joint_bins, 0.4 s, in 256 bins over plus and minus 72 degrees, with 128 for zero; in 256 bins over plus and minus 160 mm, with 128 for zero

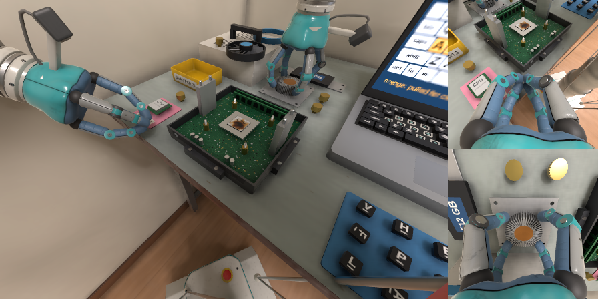R joints 97 61 -123 106 98 -46 -19, 433 -303 876, 0 1 -100, 27 96 1, 61, tips 0 -37 123, 38 0 123, 0 38 123, -37 0 123. L joints 42 34 -50 93 -80 62 -109, 393 24 889, -23 -79 -57, -79 -19 58, 4, tips 0 8 124, 9 0 123, 0 -9 123, -9 0 123. Torso joints 477. Base. Head -21 50. Camera 148 -28 1066, 60 -23 -77, -36 -93 0

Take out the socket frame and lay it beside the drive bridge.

139 128 127 137 132 125 147 125 128 128 128 128 128 128 128 128 128 128 128 128 128 128 128 128 128 128 128 4 128 128 128 128 128 128 128 128 128 128 128 128 127 128 128 128 128 128
